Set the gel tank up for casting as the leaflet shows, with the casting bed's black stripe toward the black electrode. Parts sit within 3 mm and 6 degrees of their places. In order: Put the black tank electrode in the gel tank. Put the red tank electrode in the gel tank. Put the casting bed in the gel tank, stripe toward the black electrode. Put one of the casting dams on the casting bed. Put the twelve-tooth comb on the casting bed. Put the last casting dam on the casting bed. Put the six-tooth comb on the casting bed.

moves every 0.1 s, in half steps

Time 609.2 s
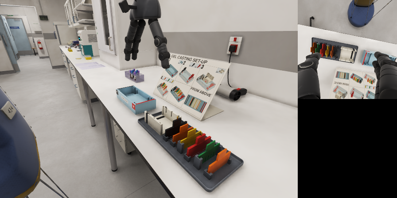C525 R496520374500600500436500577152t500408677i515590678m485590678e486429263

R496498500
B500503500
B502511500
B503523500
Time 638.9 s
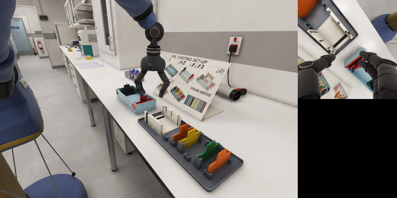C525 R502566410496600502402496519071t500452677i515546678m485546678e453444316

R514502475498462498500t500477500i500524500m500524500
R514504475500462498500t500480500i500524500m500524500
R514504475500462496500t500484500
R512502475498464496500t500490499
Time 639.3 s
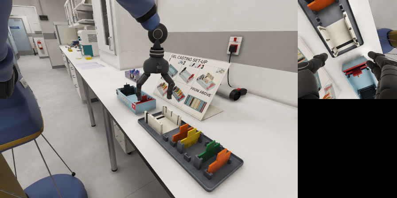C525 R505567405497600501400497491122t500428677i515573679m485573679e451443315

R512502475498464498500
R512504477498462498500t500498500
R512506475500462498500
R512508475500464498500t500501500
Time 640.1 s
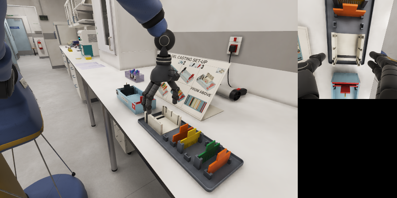C525 R513573393499600499415499447129t500424677i515575678m485575679e450443313

R503516492
R498508498
R496502502
R496500502
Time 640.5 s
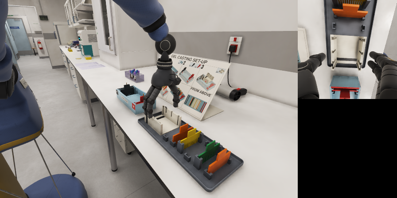C525 R514576392500600499415499447129t500424677i515575678m485575679e451445312

hold
hold
hold
R496506500
R494518500502500498500t500503500i500497500m500497500
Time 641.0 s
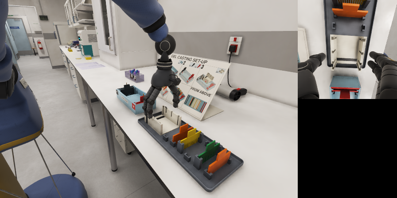C525 R514577392500600499415500447129t500424677i515575678m485575679e451445312

R494522500t500504501i500498500m500498500
R496520498t500503500
R498514500t500510500i500491500m500491500
R498512500i500489500m500489500
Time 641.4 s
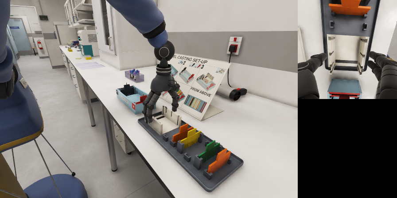C525 R513582391500600500415500447121t500429677i515572678m485572678e453448310

R498506502t500508500i500489500m500489500
Rt500497500i500502500m500502500
R496498500t500503502i500498501m500498501
Rt500510501i500494501m500493501
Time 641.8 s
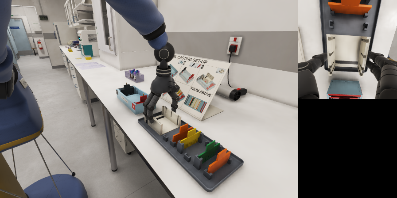C525 R513583391500600500415501447113t500431677i515567678m485567678e453448310

Rt500513501i500490501m500490501
Rt500516500i500487500m500487500
R498488500
R498472502
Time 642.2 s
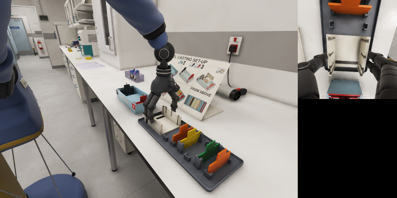C525 R513582391500600500415501447109t500433677i515564679m485564679e453448310

R496448504
R493422508
R487406517
R478402530e482478505
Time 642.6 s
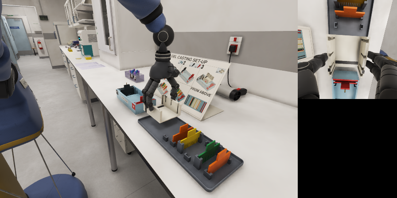C525 R512566394501600501415501447109t500433677i515564679m485564679e447442311

R468416548e500494506
R459440567e506492525
R447466582e519500536
R441484590e533512537
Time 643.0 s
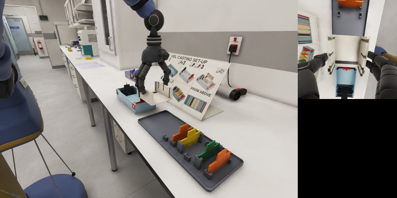C525 R503556409501600500415501447109t500433677i515564679m485564679e447439315

R441492592e533506545
R441494592e536508549
R439494591e540516549
R439496591e532508557
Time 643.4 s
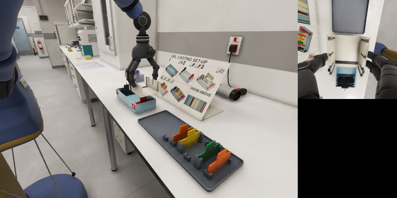C525 R490555428501600499415501447109t500433677i515564679m485564679e454440325

R438500593e533512561
R439504591e539518563
R448516578e537520559
R459532563502500502500e546536550
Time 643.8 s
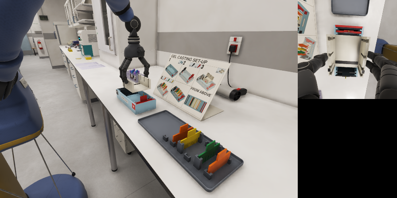C525 R479558446501600499415500447109t500433677i515564679m485564679e460441340

R471540542e550548532
R484538521e537540513
R494524506e520524504
R494512500
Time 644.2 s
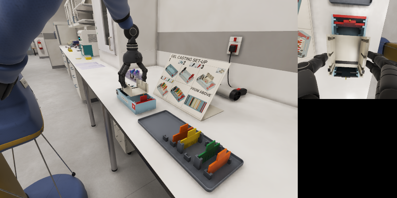C525 R477565450500600500415500447109t500433677i515564679m485564679e467447345

R496504502
R498502502
hold
hold
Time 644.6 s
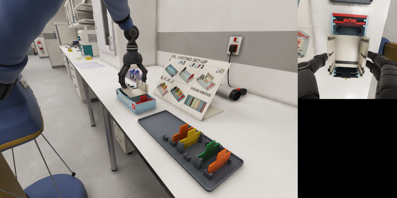C525 R477566451500600500415500447109t500433677i515564679m485564679e467448345

hold
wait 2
R496498500
R494504498
R494506498
